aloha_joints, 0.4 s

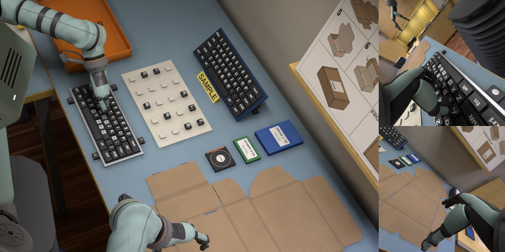R joints 71 96 -38 138 -132 92 -140, 445 -260 202, 0 0 -100, 100 0 0, 81, tips 13 -10 103, 18 89 104, 3 90 105. L joints 10 77 -7 123 121 -73 -30, 375 285 14, 0 0 -100, -18 98 0, 13, tips 13 -20 90, 14 -55 92, 5 -37 57. Torso joints 160. Base. Camera 238 -795 1393, 21 56 -80, 96 -26 7
[0.176, 1.343, -0.124, 2.147, 2.104, -1.277, -0.527, 0.16, 0.013, -0.020, 0.090, 0.014, -0.055, 0.092, 0.005, -0.037, 0.057, 1.234, 1.680, -0.657, 2.416, -2.296, 1.608, -2.452, 1.00, 0.013, -0.010, 0.103, 0.018, 0.089, 0.104, 0.003, 0.090, 0.105, 0.160, 0.000, 0.000, 0.000]

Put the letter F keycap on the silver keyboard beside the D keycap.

[0.457, 1.303, -0.282, 2.049, 2.134, -1.356, -0.428, 0.15, 0.014, -0.022, 0.091, 0.014, -0.056, 0.092, 0.005, -0.037, 0.061, 1.234, 1.678, -0.658, 2.414, -2.297, 1.608, -2.453, 1.00, 0.013, -0.010, 0.103, 0.018, 0.089, 0.104, 0.003, 0.090, 0.105, 0.160, 0.000, 0.000, 0.000]
